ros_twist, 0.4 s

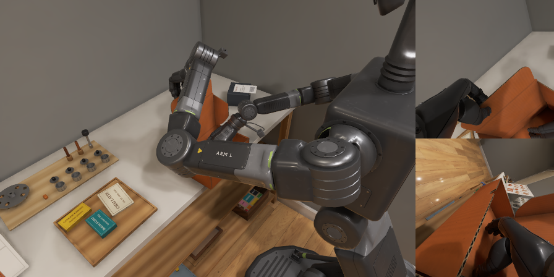R 505 -42 835, 45 6 -89, -6 100 4, 86, tips 10 -4 124, 18 99 125, 4 95 125, -13 99 122, -28 97 106. L 572 31 1115, 8 0 -100, -99 10 -8, 0, tips 16 -40 124, 22 -53 126, 4 -52 124, -13 -50 122, -28 -51 109. Base. Camera -68 613 1639, 53 -56 -64, -75 -66 -5

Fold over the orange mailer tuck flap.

right_twist: {linear: {x: -0.001, y: 0.001, z: 0.001}, angular: {x: 0.00, y: 0.00, z: 0.00}}
right_gripper: {position: 0.085}
right_thumb: {thumb_x: 0.002, thumb_y: -0.011, thumb_z: -0.001}
right_index: {index_x: 0.000, index_y: 0.003, index_z: 0.000}
right_middle: {middle_x: 0.000, middle_y: 0.004, middle_z: 0.000}
right_ring: {ring_x: 0.000, ring_y: 0.000, ring_z: 0.000}
right_little: {little_x: 0.000, little_y: 0.000, little_z: 0.000}
left_twist: {linear: {x: 0.011, y: 0.003, z: -0.023}, angular: {x: 0.03, y: -0.70, z: 0.00}}
left_gripper: {position: 0.000}
left_thumb: {thumb_x: 0.003, thumb_y: -0.012, thumb_z: -0.008}
left_index: {index_x: -0.001, index_y: 0.010, index_z: -0.003}
left_middle: {middle_x: 0.000, middle_y: 0.004, middle_z: -0.001}
left_ring: {ring_x: 0.002, ring_y: 0.008, ring_z: -0.003}
left_little: {little_x: 0.001, little_y: 0.003, little_z: -0.001}
cmd_vel: {linear: {x: 0.000, y: 0.000}, angular: {z: 0.000}}
